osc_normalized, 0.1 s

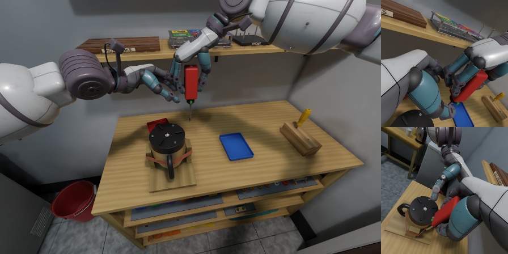R 655 -94 387, -2 1 -100, 11 99 1, 36, tips 21 30 153, 30 85 155, 6 87 154. L 663 -39 373, -7 -82 -58, -100 9 -1, 74, tips 21 -11 153, 30 -105 155, 6 -105 155. Base. Head -10 42. Camera 203 -14 619, 73 -13 -67, -17 -99 0

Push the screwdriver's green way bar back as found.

[0.000, 0.000, 0.000, 0.000, 0.000, 0.000, 0.66, 0.000, 0.000, 0.000, 0.000, 0.000, 0.000, 0.000, 0.000, 0.000, 0.006, -0.076, -0.049, 0.000, 0.000, 0.000, -0.24, 0.000, 0.000, 0.000, 0.000, 0.000, 0.000, 0.000, 0.000, 0.000, 0.000, 0.000, 0.000, 0.000, 0.000]
